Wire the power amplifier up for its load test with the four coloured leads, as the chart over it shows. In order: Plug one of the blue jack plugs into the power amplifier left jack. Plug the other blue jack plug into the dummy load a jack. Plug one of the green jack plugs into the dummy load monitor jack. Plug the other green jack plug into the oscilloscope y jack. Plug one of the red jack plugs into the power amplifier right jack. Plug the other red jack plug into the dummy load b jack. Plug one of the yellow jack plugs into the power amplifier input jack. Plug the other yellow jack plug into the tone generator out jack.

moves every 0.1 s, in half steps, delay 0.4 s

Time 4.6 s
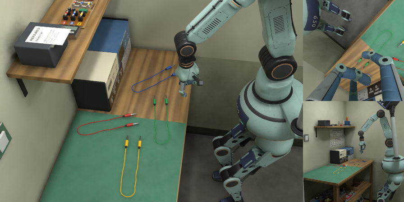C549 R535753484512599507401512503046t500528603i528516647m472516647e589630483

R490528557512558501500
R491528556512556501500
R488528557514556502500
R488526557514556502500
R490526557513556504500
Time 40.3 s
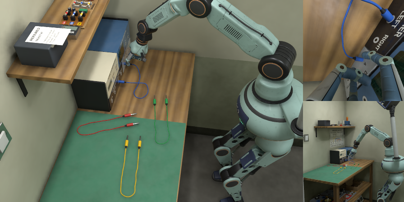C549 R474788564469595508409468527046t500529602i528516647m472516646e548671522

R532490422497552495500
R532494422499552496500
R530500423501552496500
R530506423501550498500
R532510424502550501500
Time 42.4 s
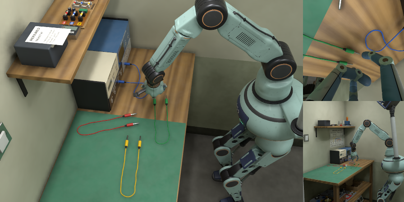C549 R499789506500594535501465594046t500529602i528516647m472516646e548658484

R501522498
R500508500
Rm500500501
hold
Ri500499501m501500502
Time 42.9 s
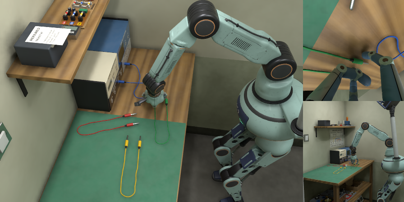C549 R499802504500594535499465594046t500529602i528516647m472516646e542667483

Ri500498500
R499500502i499498500m500500502
R499498502i499497500
R499498502i499499500m499500501
R499498502i500501500m498500500
Rm498501499
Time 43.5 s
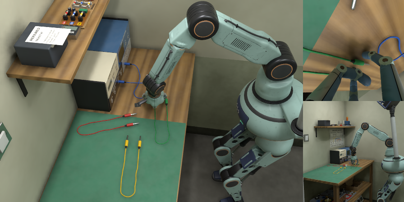C549 R500802504500594535499465594046t500529602i528516647m473516647e542667483

hold
Ri491495500m508496499
Ri485492498m514492499
Ri482490495m518490495
Ri481490492m519490493
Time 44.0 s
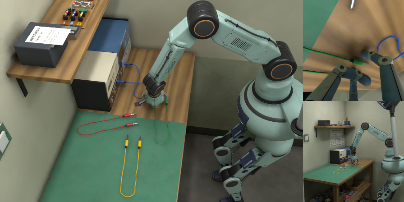C549 R499802504500594534499466594046t500529602i527515647m471516647e542667483

Ri482490491m518490491
Ri483491491m518491491
Ri481493489m519493490
hold
Ri482497489m518496490
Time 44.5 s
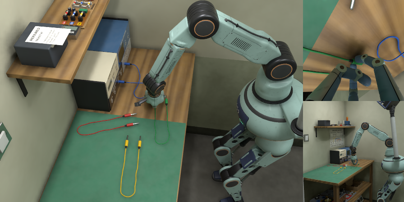C549 R499802504500594534499466594021t500529602i511505643m487506644e542667483

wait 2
R500488500
R500472500
R501450504498496499500
R498436514498492499500
R494448542496482499500
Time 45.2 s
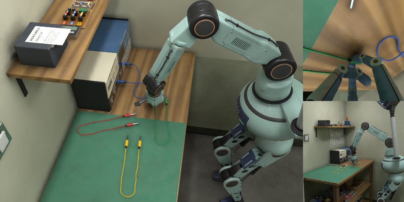C549 R499802504500594534499466594018t500529602i510501643m488502643e543666483

R490470572495470496500
R489486592495460496500
R488496596494458498500
R487500598494456498500
R487500598496456499500
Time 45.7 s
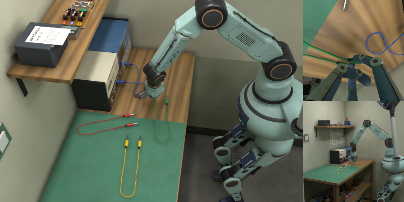C549 R499789508498594533492467594018t500529602i510501643m488502643e549658486

R487500598498456499500
R487500598499456502500
R487500598499454502500
R488500596499454502500
R488500596501456502500
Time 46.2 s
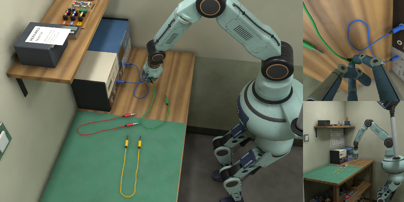C549 R495788533489596524456473586018t500529602i510501643m488501643e551657501

R488500596503456505500
R488500596503454505500
R488500594503454505500
R486500596505456505500
R484504593507458506500
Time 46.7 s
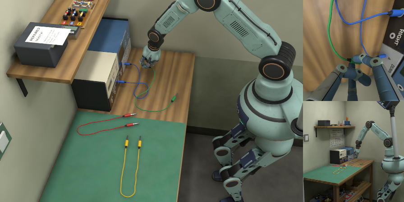C549 R491788562478596515424473559018t500529602i510501643m488501643e553664521

R477520575505466505500
R470534554503476505500
R474532528503488503500
R483522510
R491510502
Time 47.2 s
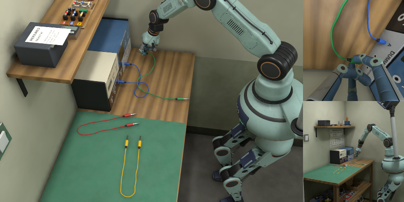C549 R487789586470595508409469526018t500529602i510501643m488501643e554673534

hold
R500500500
hold
R499500502
R499500510
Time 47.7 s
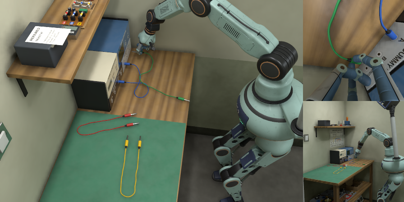C549 R481795593467594506407467516018t500529602i510501643m488501643e552684540

R498502520
R497502526499500502500
R495502524
R491500516
R488500507
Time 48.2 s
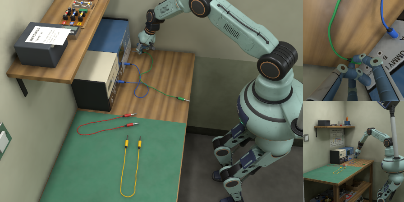C549 R481795595467594506407466516018t500529602i510501643m488501643e552686541

R487500503
R487500503
R483500501
R482500499
R484500500
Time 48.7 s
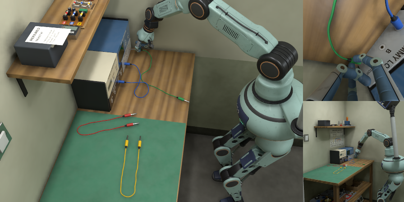C549 R479796599466594506407466516018t500529602i510501643m488501643e552690543

R487500503
R491500502
R491500502
R491500502
R491500502
